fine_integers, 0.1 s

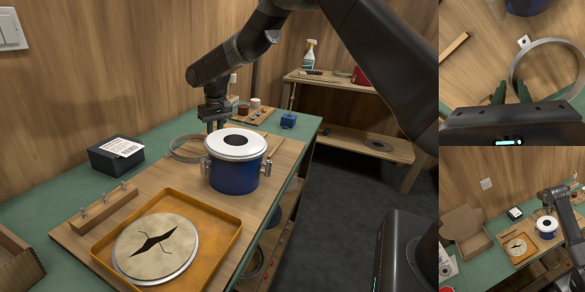R 692 -206 850, 0 0 -100, 45 89 0, 24. Base. Camera 269 395 1230, 48 -72 -49, -82 -57 2
69156,-20601,85045,-7313,-30515,-57,2430,0,0,0

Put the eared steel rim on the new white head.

69167,-20606,84242,-7313,-30531,-58,2430,-1,-4,-1
